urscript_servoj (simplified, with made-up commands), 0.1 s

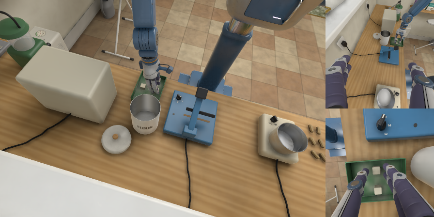R joints 139 43 111 -42 -30 10, 469 -341 53, 3 20 -98, 100 -2 3, 34, tips 0 -35 157, 12 16 156, -12 16 156. L joints 147 7 73 44 -76 -9, 627 103 403, 7 -74 -67, -99 -12 2, 126, tips 0 75 145, 12 -74 147, -12 -74 147. Torso joints 777. Camera 888 -252 667, -47 -5 -88, -26 96 9
right: servoj([2.4299, 0.7468, 1.9343, -0.7409, -0.5227, 0.1675])
right: rq_move(187)
right: set_thumb([0.000, -0.035, 0.157])
right: set_index([0.012, 0.016, 0.156])
right: set_middle([-0.012, 0.016, 0.156])
left: servoj([2.5658, 0.1156, 1.2761, 0.7707, -1.3245, -0.1546])
left: rq_move(0)
left: set_thumb([0.000, 0.075, 0.145])
left: set_index([0.012, -0.074, 0.147])
left: set_middle([-0.012, -0.074, 0.147])
set_torso([0.777])

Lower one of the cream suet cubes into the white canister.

right: servoj([2.3857, 0.7263, 1.9258, -0.7284, -0.4815, 0.1520])
right: rq_move(186)
right: set_thumb([0.000, -0.037, 0.157])
right: set_index([0.012, 0.015, 0.156])
right: set_middle([-0.012, 0.015, 0.156])
left: servoj([2.5674, 0.1159, 1.2778, 0.7708, -1.3243, -0.1551])
